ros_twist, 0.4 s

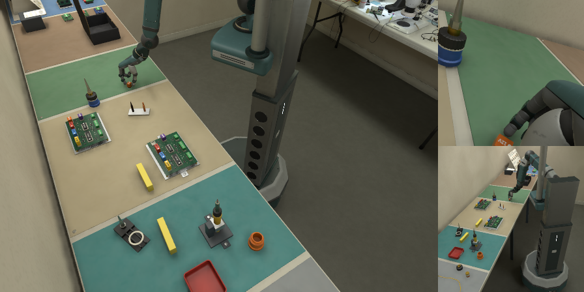R 506 320 25, -6 23 -97, 96 27 0, 15, tips 15 26 124, 15 68 126, 6 43 74. Base. Camera -426 1075 849, 33 -57 -75, -86 -51 1

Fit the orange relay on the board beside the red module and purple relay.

twist: {linear: {x: 0.000, y: 0.000, z: 0.000}, angular: {x: 0.00, y: 0.00, z: 0.00}}
gripper: {position: 0.006}
thumb: {thumb_x: 0.000, thumb_y: 0.013, thumb_z: 0.000}
index: {index_x: 0.000, index_y: -0.016, index_z: 0.000}
middle: {middle_x: 0.000, middle_y: 0.000, middle_z: 0.000}
cmd_vel: {linear: {x: 0.000, y: 0.000}, angular: {z: 0.000}}
